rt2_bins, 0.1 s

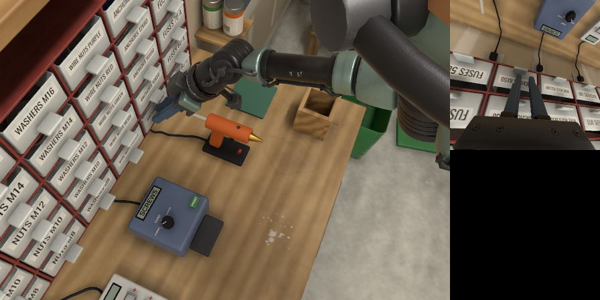R 341 -598 344, 54 -31 -78, 50 87 0, 16. Camera 374 -124 1025, -17 -44 -88, -94 35 0

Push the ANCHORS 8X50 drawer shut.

0 124 133 131 128 128 128 78
